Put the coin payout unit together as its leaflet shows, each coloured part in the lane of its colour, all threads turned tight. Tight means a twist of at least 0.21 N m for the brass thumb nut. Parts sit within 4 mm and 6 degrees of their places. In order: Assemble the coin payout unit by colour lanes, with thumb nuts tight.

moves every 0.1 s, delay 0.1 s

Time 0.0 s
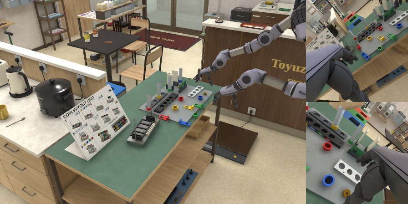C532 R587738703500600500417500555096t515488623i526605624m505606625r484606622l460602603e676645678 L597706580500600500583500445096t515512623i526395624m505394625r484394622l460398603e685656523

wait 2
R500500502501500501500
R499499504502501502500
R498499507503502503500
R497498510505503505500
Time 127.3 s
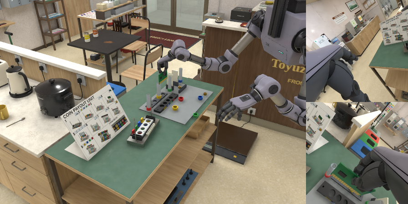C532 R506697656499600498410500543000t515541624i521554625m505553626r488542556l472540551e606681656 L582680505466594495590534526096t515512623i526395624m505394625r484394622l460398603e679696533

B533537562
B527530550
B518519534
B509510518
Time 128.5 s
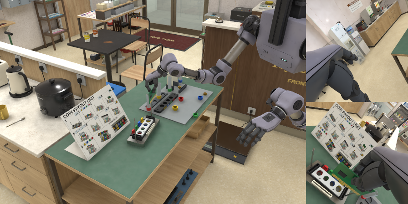C532 R491697605500600498403500526000t515541624i521554625m505553626r488542556l472540551e587681618 L594680470468594489584533542096t515512623i526395624m505394625r484394622l460398603e684696513

R499510494500501501500
R497522489
R497534483501502501500
R495541482501503502500
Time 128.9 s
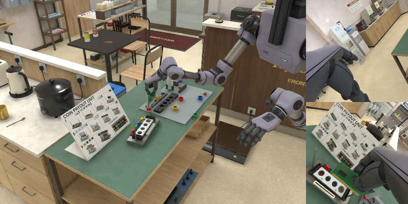C532 R490703602499600498404499527000t515541624i521555625m505553626r488543556l472541550e588681617 L594680470468594489584533542096t515512623i526395624m505394625r484394622l460398603e684696513

R496546482501503502500
R496549485501502502500
R497550489501502502500
R497548493
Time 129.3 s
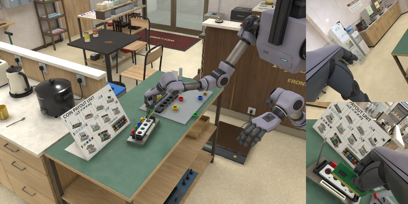C532 R488722595497600500405497531000t515541624i521555625m505553626r488543556l472541550e591682611 L594680470468594489584533542096t515512623i526395624m505394625r484394622l460398603e684696513

R498543497
R498535499
R499523501
R499513501500500501500m500484491
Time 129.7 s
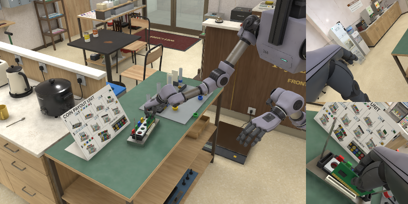C532 R487737594496600500405496531000t515541624i521555625m505553626r488543556l472541550e590681610 L594680470468594489584533542096t515512623i526395624m505394625r484394622l460398603e684696513

R499506501
hold
R500500500
hold
hold
